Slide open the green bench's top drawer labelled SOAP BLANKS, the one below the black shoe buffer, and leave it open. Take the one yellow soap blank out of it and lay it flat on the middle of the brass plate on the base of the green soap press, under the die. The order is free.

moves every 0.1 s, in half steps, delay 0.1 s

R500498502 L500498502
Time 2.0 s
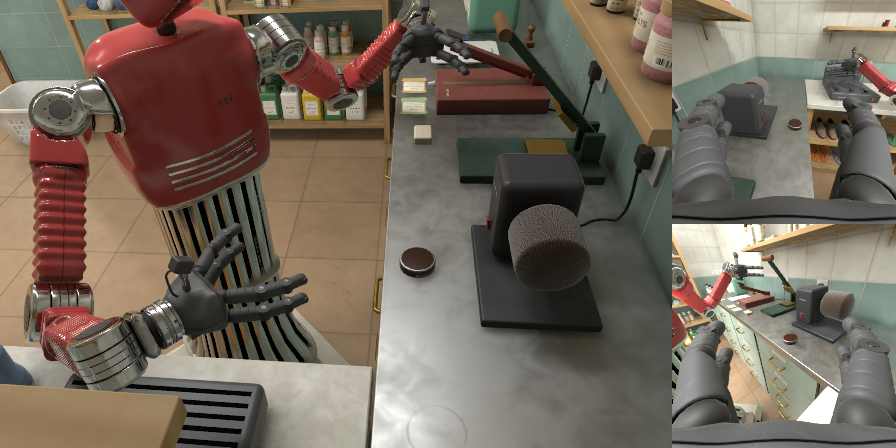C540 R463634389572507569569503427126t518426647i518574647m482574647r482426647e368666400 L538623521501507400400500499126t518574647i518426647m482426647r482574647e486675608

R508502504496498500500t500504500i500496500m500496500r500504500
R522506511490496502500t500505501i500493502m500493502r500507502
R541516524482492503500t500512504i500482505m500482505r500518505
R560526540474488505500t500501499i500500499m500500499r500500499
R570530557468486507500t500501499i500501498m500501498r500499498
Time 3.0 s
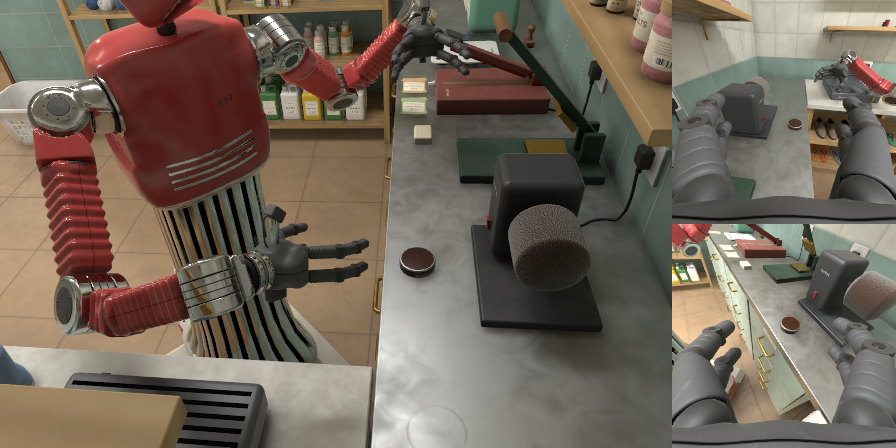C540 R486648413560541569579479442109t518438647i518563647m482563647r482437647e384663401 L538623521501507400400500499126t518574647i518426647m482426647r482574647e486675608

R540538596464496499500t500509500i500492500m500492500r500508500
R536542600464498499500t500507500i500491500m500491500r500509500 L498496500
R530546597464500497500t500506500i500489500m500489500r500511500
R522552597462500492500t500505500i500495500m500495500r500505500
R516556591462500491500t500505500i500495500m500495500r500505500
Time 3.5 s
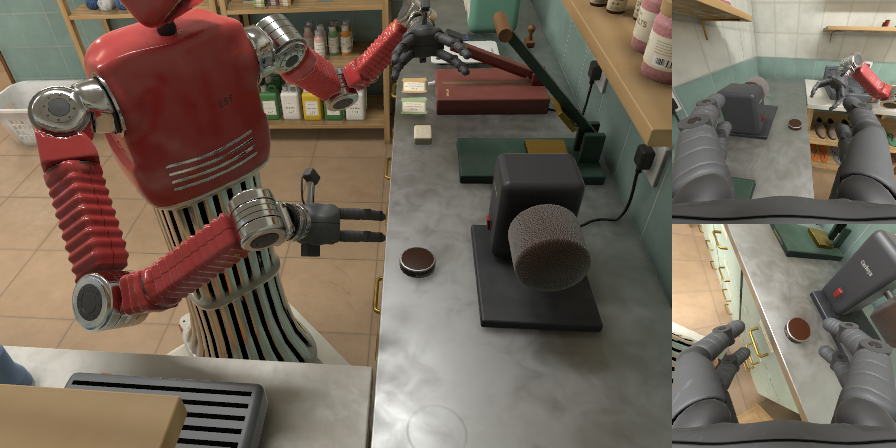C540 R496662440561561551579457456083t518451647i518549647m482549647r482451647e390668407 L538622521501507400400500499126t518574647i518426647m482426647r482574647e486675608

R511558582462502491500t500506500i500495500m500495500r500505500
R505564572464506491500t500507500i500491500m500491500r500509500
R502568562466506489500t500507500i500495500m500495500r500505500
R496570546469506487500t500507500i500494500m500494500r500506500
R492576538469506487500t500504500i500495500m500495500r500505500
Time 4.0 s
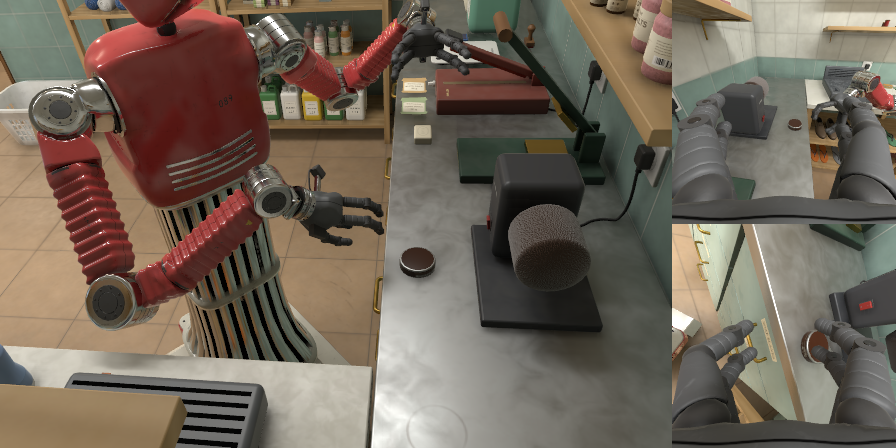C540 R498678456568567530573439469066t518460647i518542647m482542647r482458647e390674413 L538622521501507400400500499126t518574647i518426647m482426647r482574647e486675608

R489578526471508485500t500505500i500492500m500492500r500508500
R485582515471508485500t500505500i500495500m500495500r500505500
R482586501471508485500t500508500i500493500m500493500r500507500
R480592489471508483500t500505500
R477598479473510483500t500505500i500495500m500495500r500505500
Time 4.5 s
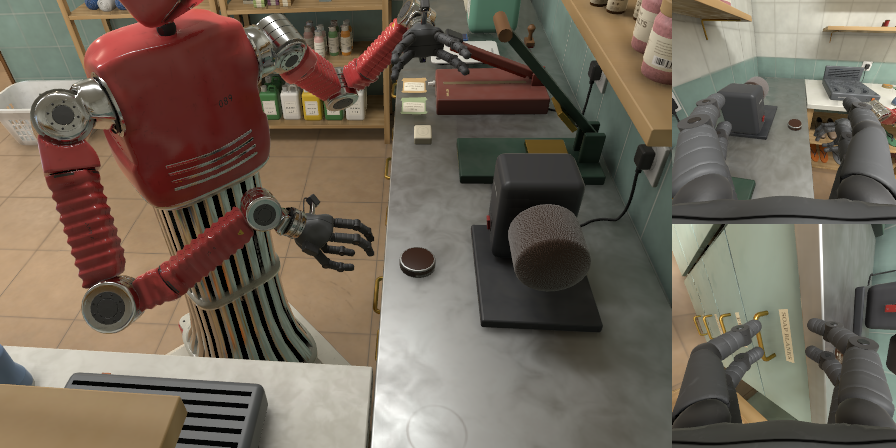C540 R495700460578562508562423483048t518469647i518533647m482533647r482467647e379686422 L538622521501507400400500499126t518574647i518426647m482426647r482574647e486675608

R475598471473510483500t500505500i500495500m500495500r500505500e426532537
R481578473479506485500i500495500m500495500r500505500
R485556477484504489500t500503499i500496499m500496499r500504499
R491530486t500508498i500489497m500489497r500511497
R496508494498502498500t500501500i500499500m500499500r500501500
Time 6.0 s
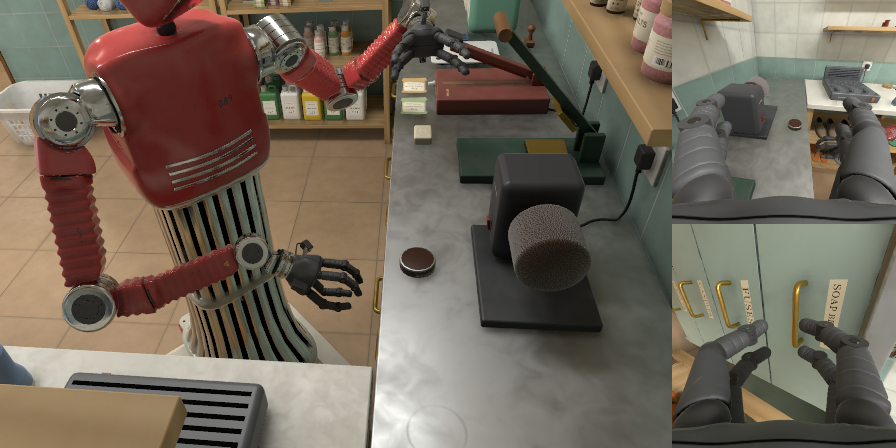C540 R490720453586551492550414495034t518475646i518525647m482525647r482475647e362694431 L538622521501507400400500499126t518574647i518426647m482426647r482574647e486675608

R520502497t500503500i500495499m500495499r500505499
R532504493t500511497i500484495m500484495r500516495
R542506492t500501500i500499500m500499500r500501500
R548506492498498500500
R546506490
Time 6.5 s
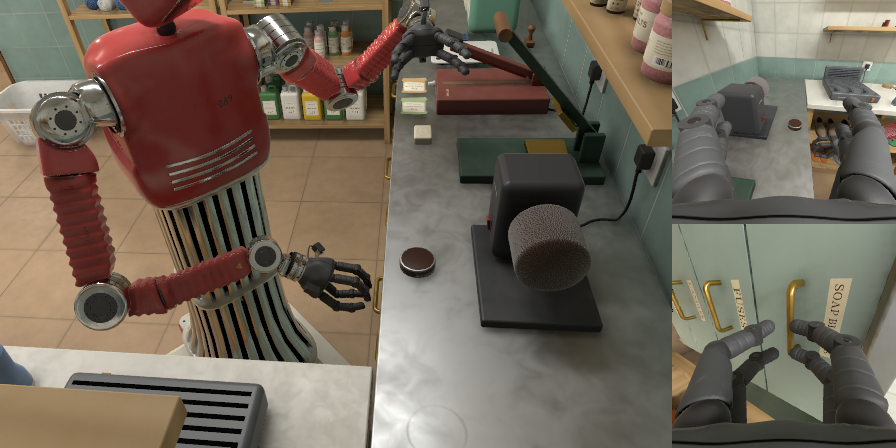C540 R498722451586551492550414495019t518482646i518516645m482516645r482484645e368694431 L538622521501507400400500499126t518574647i518426647m482426647r482574647e486675608

R536504493
R526502495
R514500497
Rr500499500
hold
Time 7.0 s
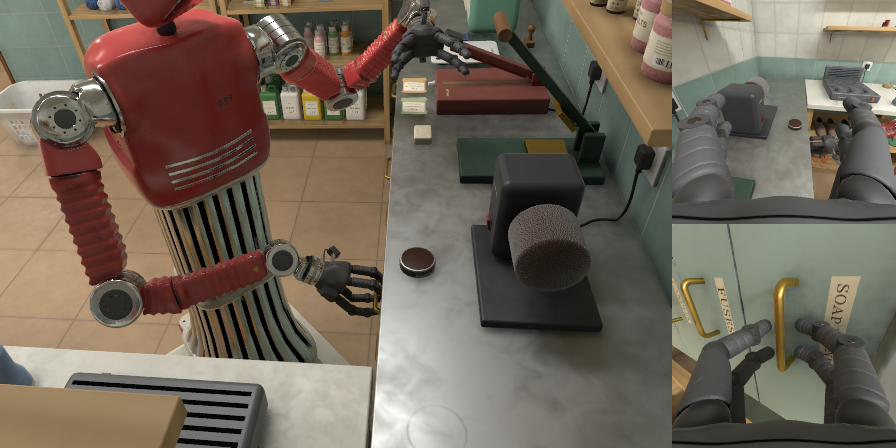C540 R506723450586551492551414496025t518479646i518520646m482520646r482480646e376693432 L538622521501507400400500499126t518574647i518426647m482426647r482574647e486675608

Rt500501500i500499500m500499500r500501500
Rt500504500i500496500m500496500r500505500
hold
Rt500504500i500496500m500496500r500505500
Rt500504500i500496500m500496500r500505500
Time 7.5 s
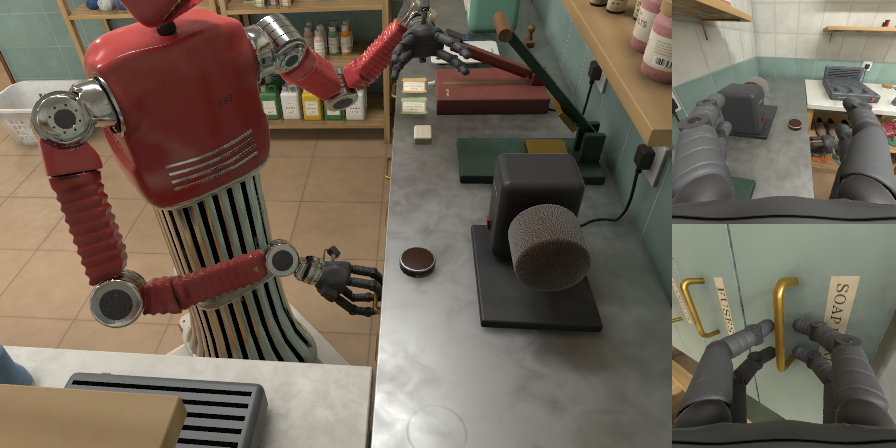C540 R506723450586551492551414496017t518483646i518517646m482517646r482484646e376693432 L538622521501507400400500499126t518574647i518426647m482426647r482574647e486675608

Rt500504500i500496500m500496500r500505500
Rt500504500i500495500m500496500r500505500
Rt500504500i500495500m500495500r500505500
Rt500504500i500495500m500495500r500505500
Rt500504500i500495500m500495500r500505500
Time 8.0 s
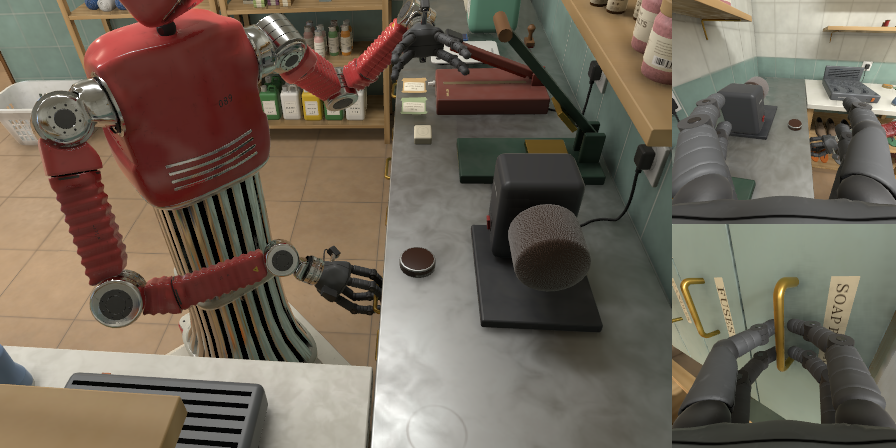C540 R506723450586551492551414496006t518489646i518511646m482511646r482490647e376693432 L538622521501507400400500499126t518574647i518426647m482426647r482574647e486675608

Rt500499500i500495500m500495500r500505500
Rt500499500i500495500m500495500r500501500
Rt500510496i500488494m500488494r500513493
Rt500520490i500477485m500476485r500526484
R498496502t500525486i500470478m500468477r500535476
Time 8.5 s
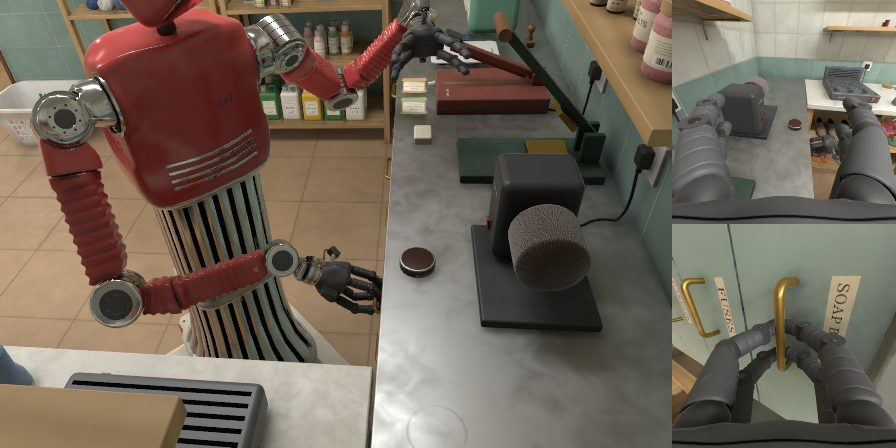C540 R506723450586551492551414496000t518492646i518503645m482505646r482493647e376693432 L538622521501507400400500499126t518574647i518426647m482426647r482574647e486675608

R488494504t500523486i500472480
R472494505500498498500t500524486i500472480 L498498502
R448494508m500471480
R430494509500496500500e437498483
R414494511r500534477e421494479
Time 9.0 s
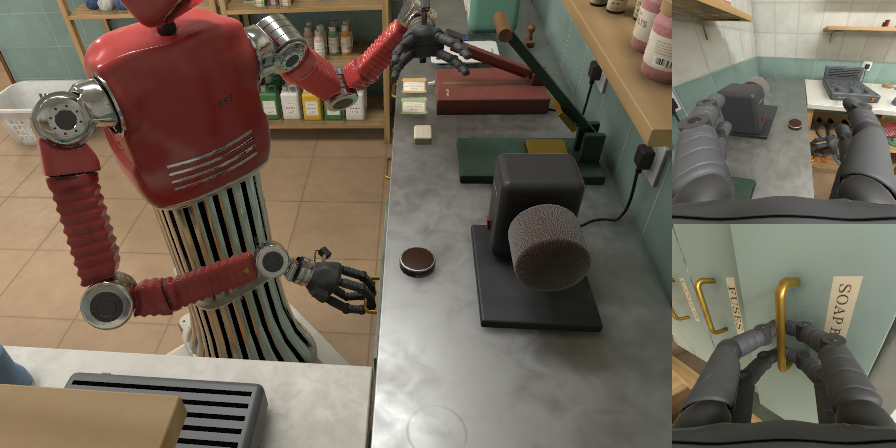C540 R497723451586550493550414497000t518492646i518502644m482503644r482494646e368694431 L538623521501507400400500499126t518574647i518426647m482426647r482574647e486675608

R400494510500494500500e407490482
R391494512500494500500e398486486
R392494510500494502500e398480488
R394494510502494502500e398474490
R396494510502494500500e398468492
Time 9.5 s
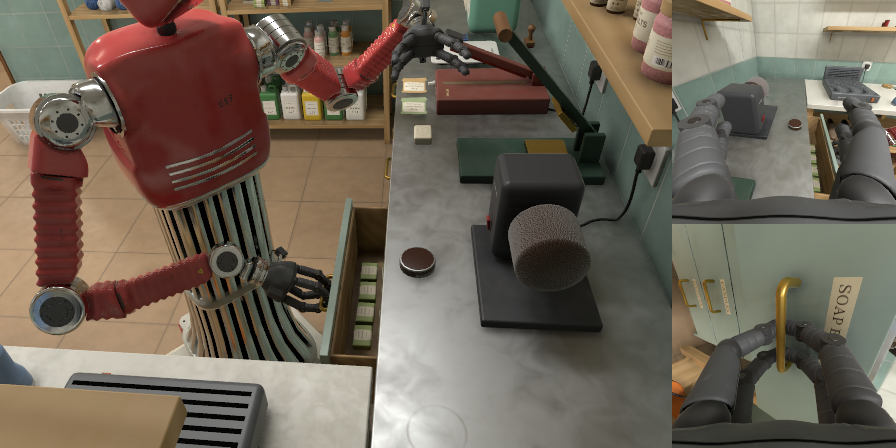C540 R471723454586552497552414499000t519492646i518502644m482503644r482494646e343690427 L538623521501507400400500499126t518574647i518426647m482426647r482574647e486675608

R396494508500494500500
R396494508
R396494508500496500500
R402494508500494500500
R420494505
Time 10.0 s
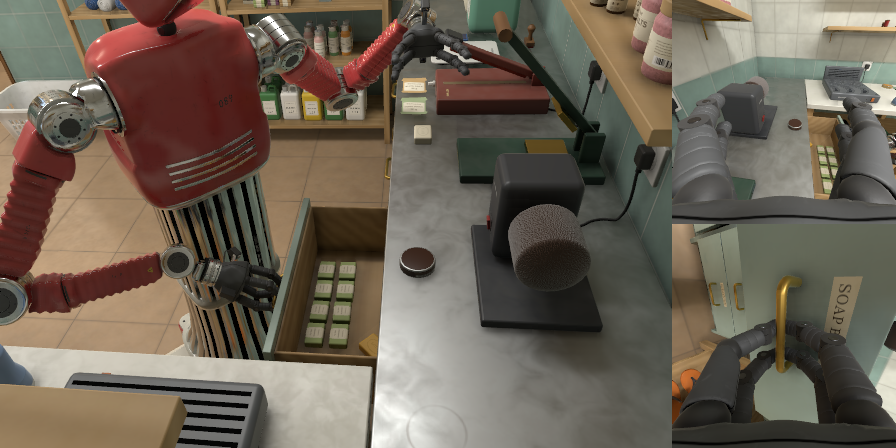C540 R448723456586552500552414500000t519492646i518502644m482503644r482494646e324682428 L538623521501507400400500499126t518574647i518426647m482426647r482574647e486675608

R440494502500496500500
R458494502
R470494501
R482494499
hold
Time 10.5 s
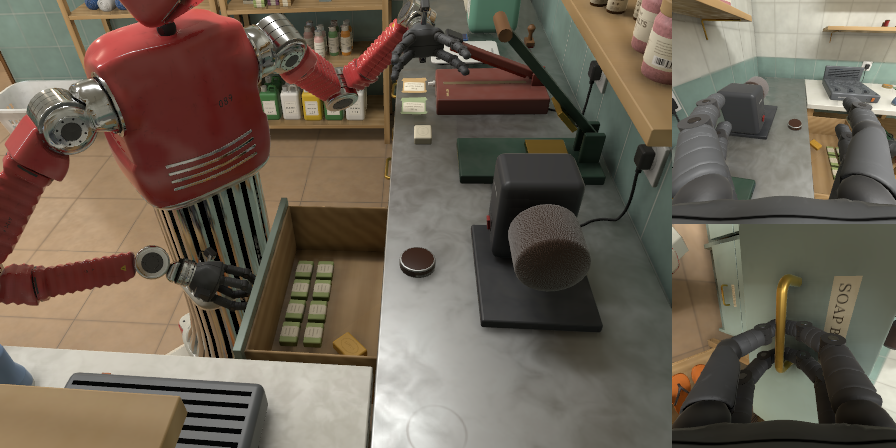C540 R436723457586552502552414502000t519492646i518502644m482503644r482494646e310674429 L538623521501507400400500499126t518574647i518426647m482426647r482574647e486675608

hold
hold
Rt500512494i500488493m500486493r500517491
Rt500499501i500505502m500504502r500498501
Rt500495500i500509502m500507501r500495500
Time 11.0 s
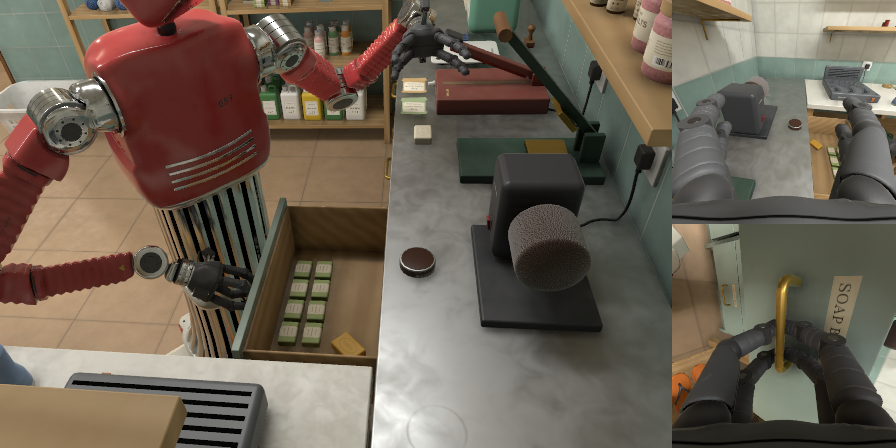C540 R436723457586552502552414502000t519491647i518503645m482505645r482493647e310673429 L538623521501507400400500499126t518574647i518426647m482426647r482574647e486675608

Rt500492500i500511502m500510501r500492500
Rt500489499i500512501m500511501r500490500
Rt500491500i500510500m500510501r500490500
Rt500496500i500507500
Rt499500500m500507501
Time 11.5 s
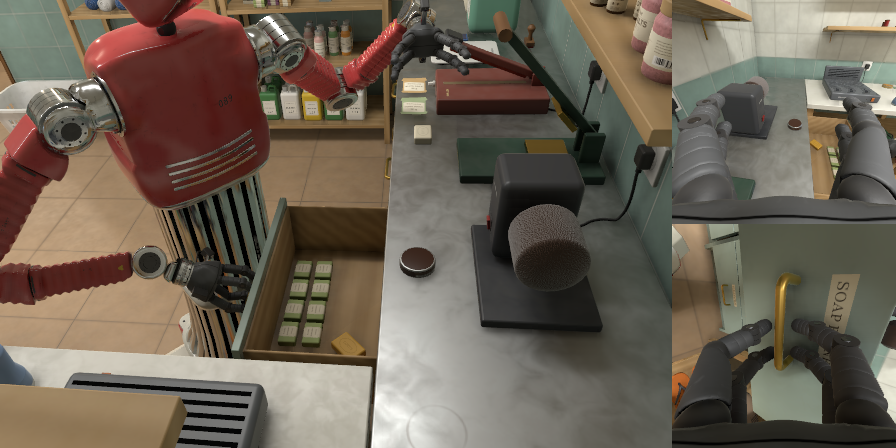C540 R435723457586552502552414502023t519479646i518517646m482515646r482482647e310673429 L538623521501507400400500499126t518574647i518426647m482426647r482574647e486675608

R494496500t500501500m500507501r500499500
R486494499500498500500t500501500m500507501
R470490499500494500500
R450484498500492500500m500500501
R446484498500492500500m500498500
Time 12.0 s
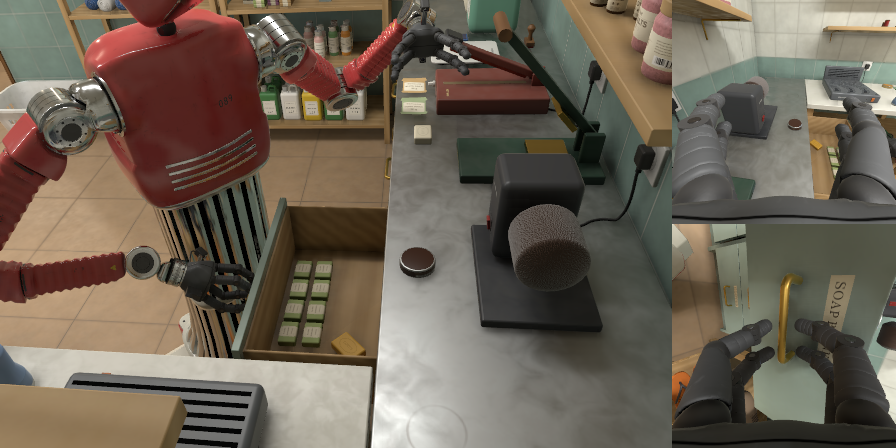C540 R431722457585552504552414503024t519480646i518520646m482522647r482480646e307670428 L538623521501507400400500499126t518574647i518426647m482426647r482574647e486675608

R460486500500492500500
R478492501
R490496500
hold
hold
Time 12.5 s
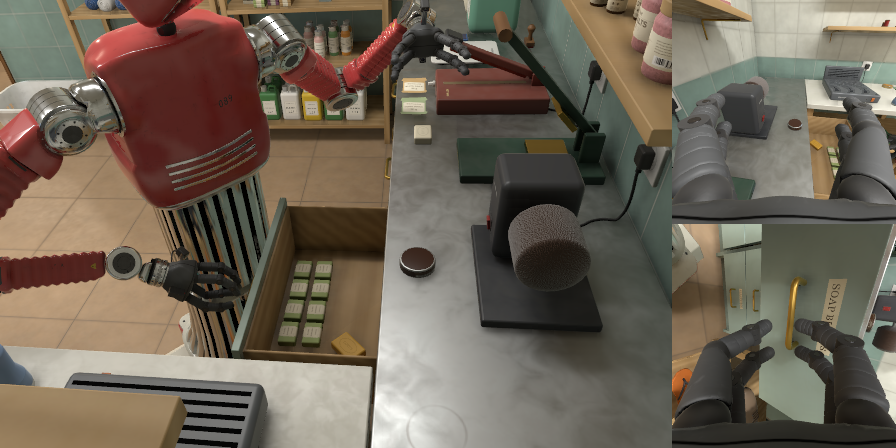C540 R423720456585552508552415505024t519480646i518520646m482520647r482480646e301660426 L538623521501507400400500499126t518574647i518426647m482426647r482574647e486675608

hold
R502492500 L500492500e505506486
R502478500e496488510 L498478502e513512463
R500462500e489476522 L498462502e520506447
R498450500e487466526 L500450500e524490447
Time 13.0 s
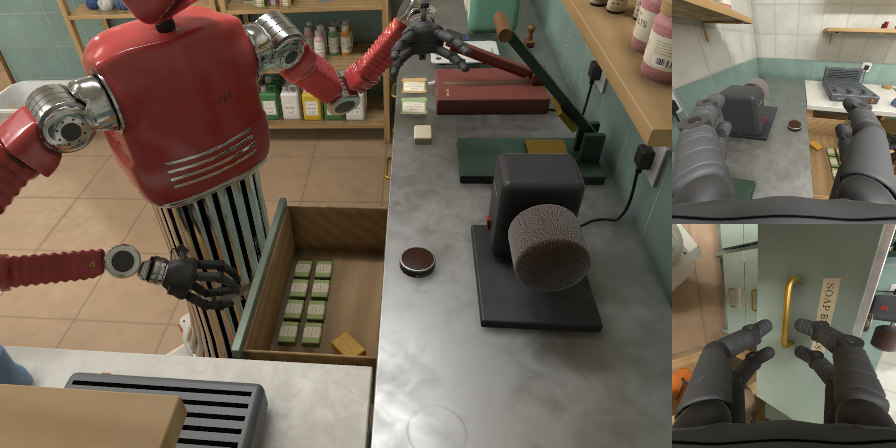C540 R423717456585552508552414505024t519480646i518520646m482520647r482480646e300659426 L538620521501507400400500499126t518574647i518426647m482426647r482574647e487676604

R500444500e489460522 L500444500e524478455
R500448500e491462520 L500448500e517474463
R500456500e493466520 L500456500e511474466
R500470500e495472524 L500470500e501480466
Re495486522 Le499492472
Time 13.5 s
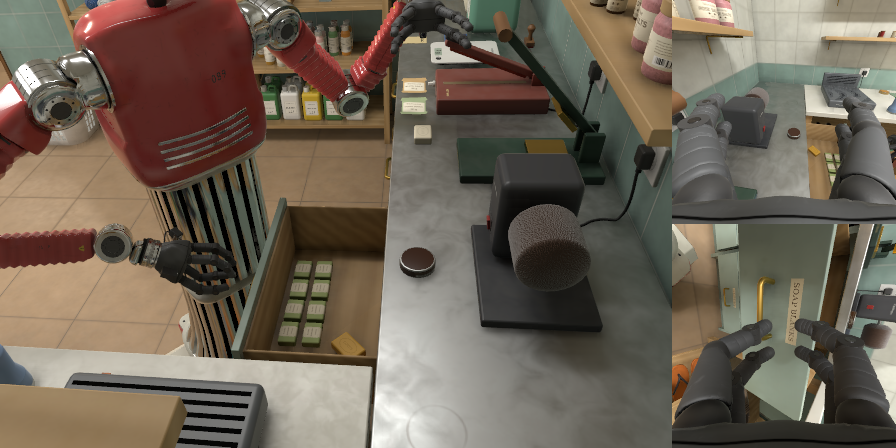C540 R423704456585552508552415505024t519480646i518520646m482520647r482480646e298649432 L538607521501507400400500499126t518574647i518426647m482426647r482574647e493671593

R498498502
hold
hold
R500496500 L500496500
L500498496t500498500i500502500m500502500r500498500
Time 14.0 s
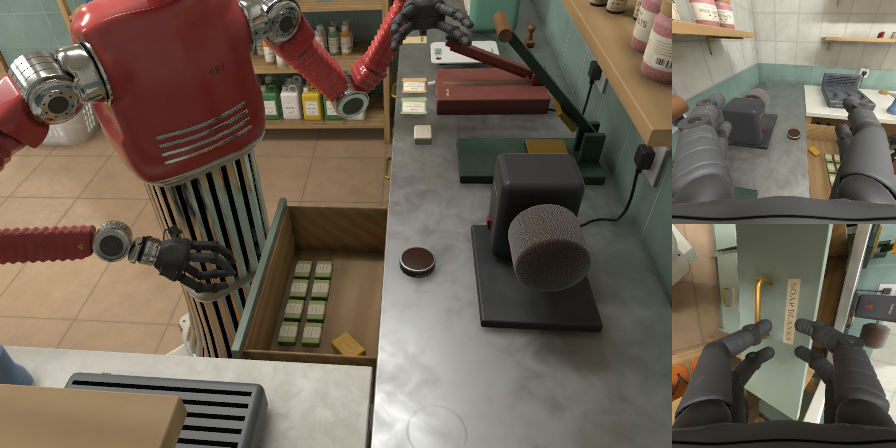C540 R423704456585552508552415505024t519480646i518520646m482520647r482480646e297648435 L538607521501507400400500499126t518574647i518426647m482426647r482574647e492670590

L499504484506500502500t500498501i500503501m500503501r500497501
L497514466512500502500t500492503i500512504m500512504r500488504
L494528440520498505500t500499500i500501500m500501500r500499500
L489540416526498509500t500497499i500502499m500502499r500498499
L484546405532498511500t500496498i500503498m500503498r500497498
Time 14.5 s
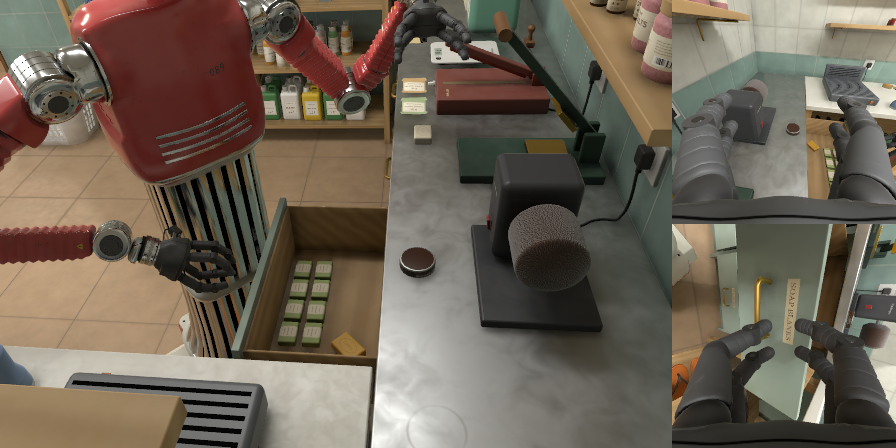C540 R423703456585552508552415505024t519480646i518520646m482520647r482480646e297648435 L537612511501518402400497498121t518569648i518432648m482432648r482568648e494668591

L478546403532496509500t500492499i500507499m500507499r500493499
L472550403532494509500t500491500i500507500m500507500r500493500
L466550405532494509500t500494502i500509502m500509502r500491502
L462552406532494509500t500503500i500500499m500500499r500500499
L458552410530492507500t500502499i500501499m500501499r500499499e571444475
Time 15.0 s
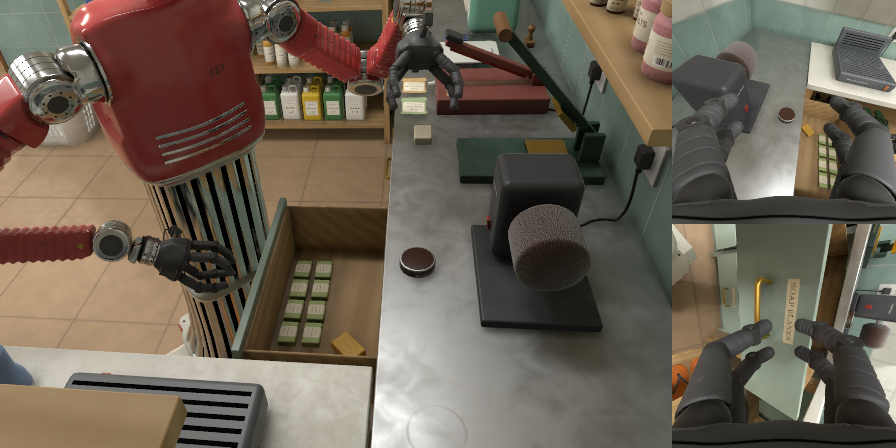C540 R423703456585552508552415505024t519480646i518520646m482520647r482480646e297648435 L531626486502545411401489493101t518559648i518442648m482442648r482558648e506658594

L455554418526492507500t500498499i500503499m500503499r500497499e558472444
L453554422526492507500t500492499i500508499m500508499r500493499e544510408
L447558422526490507500t500490500i500510500m500510500r500490500e534524391
L443560424524488505500t500489500i500511500m500511500r500489500e522524389
L441564430522488505500t500492500i500505500m500505500r500495500e508528394
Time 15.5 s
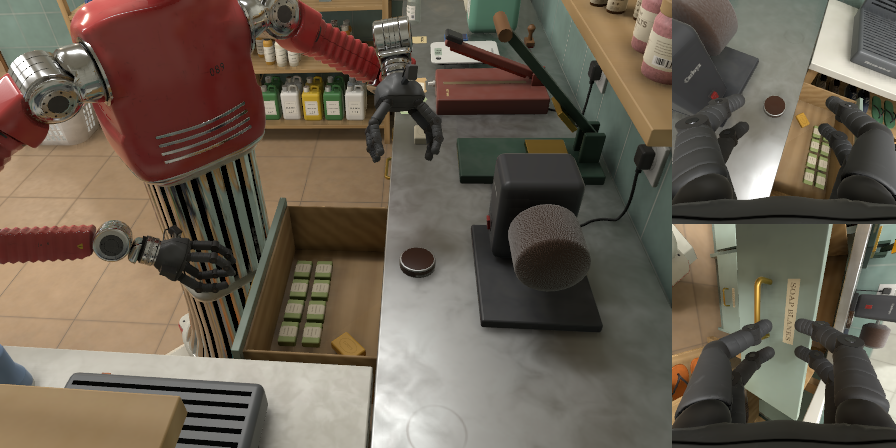C540 R423704456585552508552415505024t519480646i518520646m482520647r482480646e297647435 L519642465505565424403485481087t518552647i518450647m482450647r482550647e521653577

L439566436522488505500t500494500i500505500m500505500r500495500e492534396
L438570440520488503500t500495500i500505500m500505500r500495500e478538403
L438572444518488503500t500494500i500505500m500505500r500495500
L438580448518486503500t500499500i500504500m500504500r500496500
L442580452516486501500t500498500r500497500
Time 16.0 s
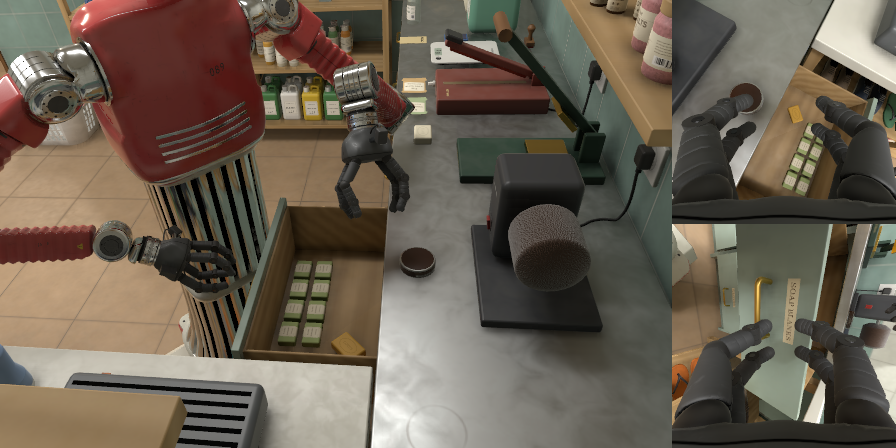C540 R423704456585552508552415505024t519480646i518520646m482520647r482480646e297647435 L503661448510578438406487468068t518542647i518458647m482458647r482542647e518662550

L442582454514486499500t500497500i500505500m500505500r500495500e474518447
L442586458512486498500t500492499i500511499m500511499r500489499e494498454
L445588462510484498500t500499500i500501500m500501500r500499500e506486456
L449592466510484498500i500497500m500497500r500503500e504484452
L451594468508486496500e500486450
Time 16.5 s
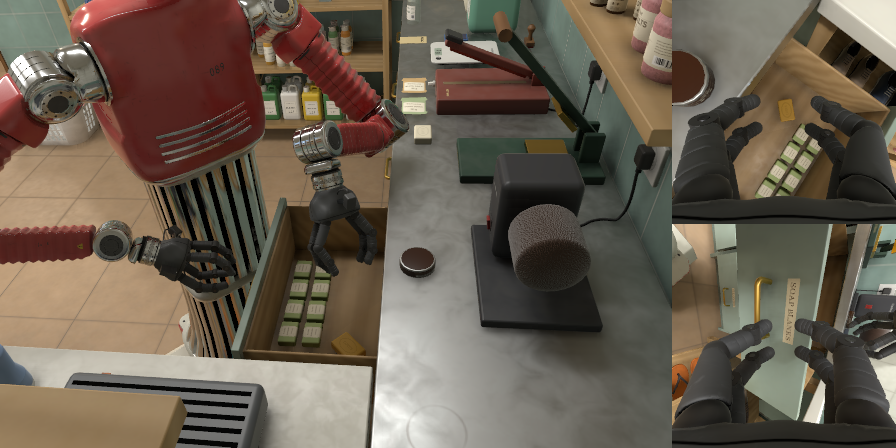C540 R423703456585552508552415505024t519480646i518520646m482520647r482480646e297647435 L489685437519585450412493453058t518538646i518464646m482464646r482536646e513665535

L453596470508486496500i500497500m500497500r500503500e496486446
L455598472508486496500e492484442
L463588477506486496500e488484443
L471572485504490498500e490486454
L482546491502494498500e495488468
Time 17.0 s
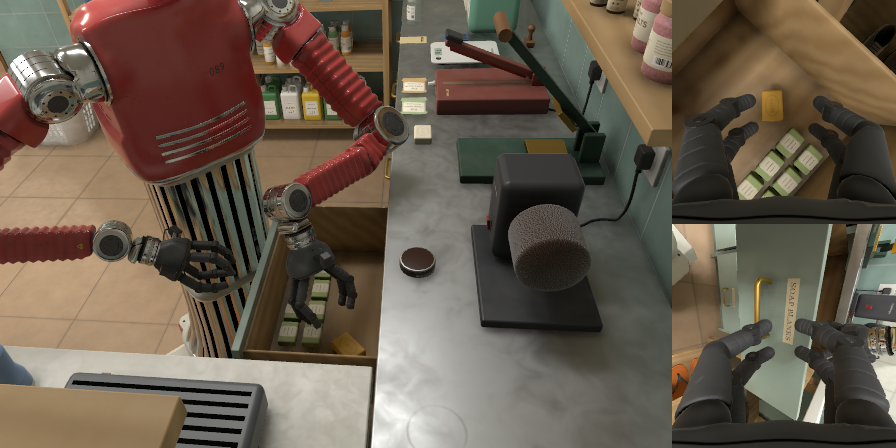C540 R423703456585552508552415505024t519480646i518520646m482520647r482480646e297647435 L479710430529587459419500442063t518540647i518461646m482461646r482540646e512661520

L492520496e499492482
hold
hold
hold
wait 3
L500496502
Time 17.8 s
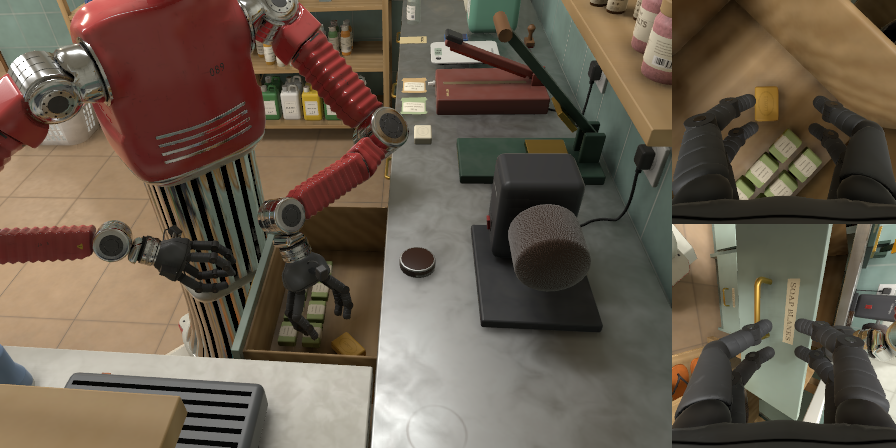C540 R423703456585552508552415505024t519480646i518520646m482520647r482480646e297647435 L477714429530587460419500441063t518540647i518460646m482460646r482540646e511659516

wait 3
L504506500498498498500
L510516498494496496500e504496500
L518528499490494494500e521470483
L526536497486492489500e532440459
L530544497486490489500e526424441
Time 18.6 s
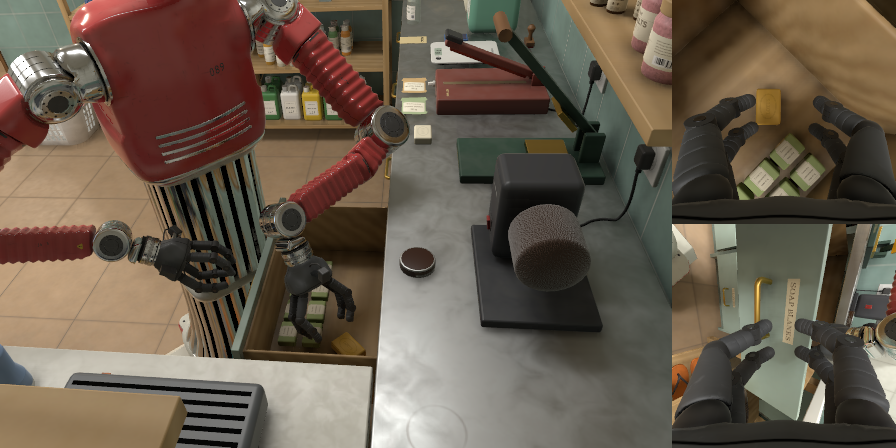C540 R423704456585552508552415505024t519480646i518520646m482520647r482480646e297648435 L480719428534584457422500438063t518540647i518460646m482460646r482540646e515653512

L532544497486490489500e511422430
L530546499486490489500e493430424
L524548499486492489500e475446425
L518538501490492492500e468468441
L510524500494494494500e473484463
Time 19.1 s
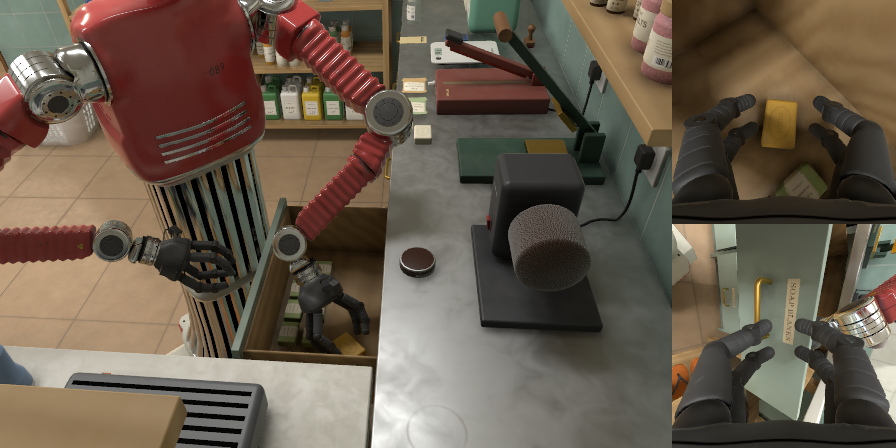C540 R423704456585552508552415505024t519480646i518520646m482520647r482480646e297648435 L487730427545574451426500432063t518540647i518460646m482460646r482540646e514639497

L504512502e485494481
Le494500494
L498498502500500500500
Lt500498500i500502500m500502500r500498500
Lt500495500i500505500m500505500r500495500
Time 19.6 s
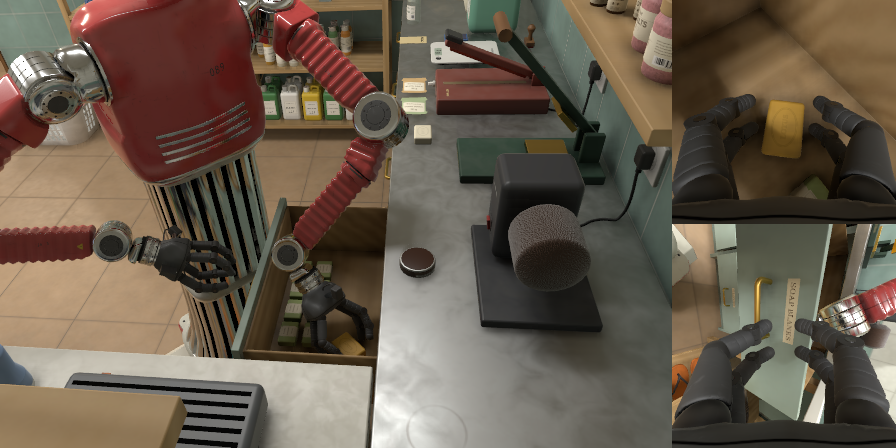C540 R423704456585552508552415505024t519480646i518520646m482520647r482480646e297647435 L489734427549571450428500430063t518540647i518460646m482460646r482540646e511637492

Lt500492500i500509500m500509500r500491500
Lt500490500i500511500m500511500r500489500
Lt500497499i500505499m500505499r500495499
Lt500490498i500513497m500513497r500487497
Lt500485496i500521494m500522494r500478494
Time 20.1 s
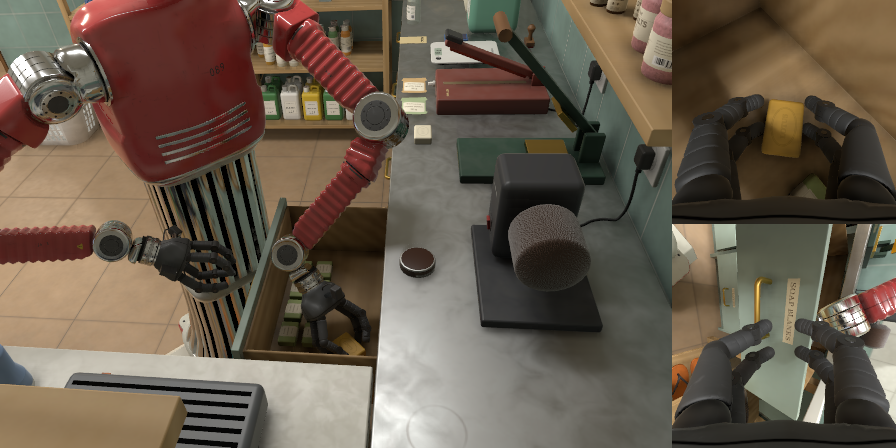C540 R423703456585552508552415505024t519480646i518520646m482520647r482480646e297647435 L489734427549571450428500430043t518530646i518471646m482470646r482530646e510637492

Lt500482495i500524493m500526492r500473492
Lt500491497i500514496m500523493r500477493
Lt500511504i500485505m500501501r500498501
Li500480507m500502501
hold
